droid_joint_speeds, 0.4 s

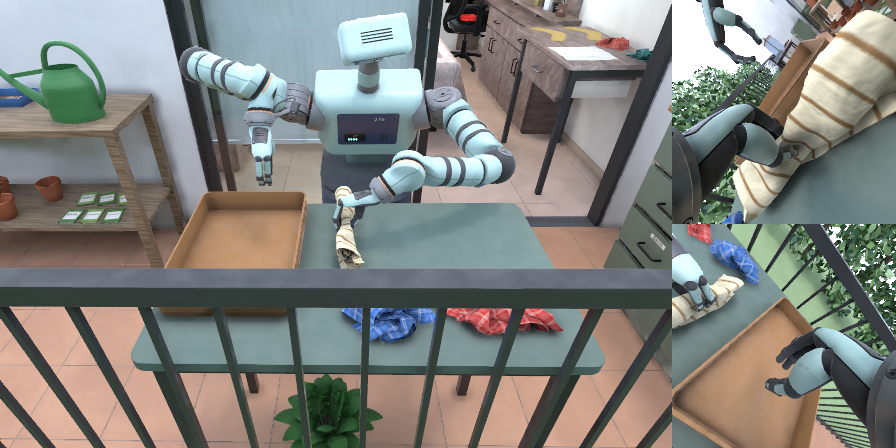R joints 155 86 -113 112 -107 83 -150, 559 -242 976, -10 0 -99, 99 -1 -10, 25, tips 13 21 105, 18 58 105, 3 57 105. L joints 94 41 -54 91 103 -56 -5, 607 -68 861, 20 -29 -94, -12 94 -31, 0, tips 14 -33 104, 18 -45 105, 3 -43 104. Torso joints 82. Base. Camera 1416 -46 1468, -81 -4 -59, -3 100 -2

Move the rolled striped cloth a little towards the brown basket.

[0.00, 0.00, 0.00, 0.00, 0.00, 0.00, 0.00, 0.70, 0.000, 0.000, 0.000, 0.000, 0.000, 0.000, 0.000, 0.000, 0.000, 0.07, 0.07, -0.04, -0.01, 0.14, -0.18, 0.01, 1.00, 0.000, 0.000, 0.000, 0.000, 0.000, 0.000, 0.000, 0.000, 0.000, 0.000, 0.000, 0.000, 0.000]
